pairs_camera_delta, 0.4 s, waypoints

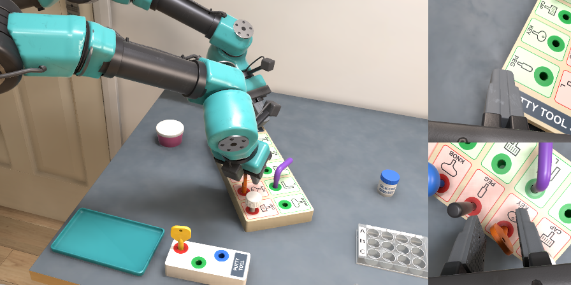R 66 54 929, 21 45 87, 87 33 -38, 35. L 113 -54 1127, 45 87 -19, -82 32 -48, 0. Camera 673, 4 -80 -59

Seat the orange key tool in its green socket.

R: position x=+0 y=+3 z=+2 rotation rx=+0.0 ry=+0.0 rz=-0.1 grip=-35 | L: position x=-1 y=+4 z=+2 rotation rx=+0.1 ry=-0.2 rz=+0.3
